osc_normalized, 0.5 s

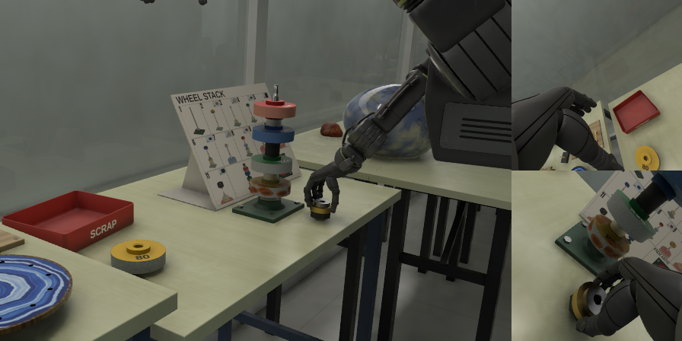R 345 -389 776, -1 -1 -100, 95 -32 0, 48, tips 13 8 105, 18 69 105, 3 69 105, -10 60 102, -24 64 92. L 566 -52 1225, 0 0 -100, -100 0 0, 81, tips 13 10 103, 18 -89 104, 3 -90 105, -11 -90 102, -24 -88 86. Base. Camera 112 876 1207, 29 -92 -27, -95 -31 5

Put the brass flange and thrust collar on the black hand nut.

[0.064, -0.080, 0.293, 0.119, -0.017, -0.120, -0.71, 0.000, -0.084, -0.006, 0.001, 0.082, 0.000, -0.001, 0.079, 0.001, -0.001, 0.102, 0.004, 0.002, 0.088, -0.006, 0.000, 0.000, 0.000, 0.000, 0.000, 0.000, -1.00, 0.000, 0.000, 0.000, 0.000, 0.000, 0.000, 0.000, 0.000, 0.000, 0.000, 0.000, 0.000, 0.000, 0.000, 0.000, 0.000, 0.000, 0.000]
